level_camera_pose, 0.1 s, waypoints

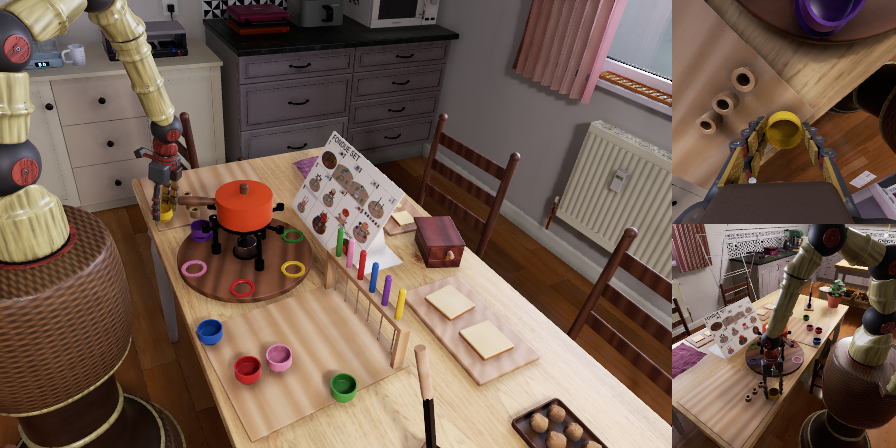R -456 882 1282, -17 99 4, -27 0 -96, 54. Base. Camera 927, 4 57 82, 100 -7 0
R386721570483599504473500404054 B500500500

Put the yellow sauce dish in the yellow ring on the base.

R386708570484599504473500404045
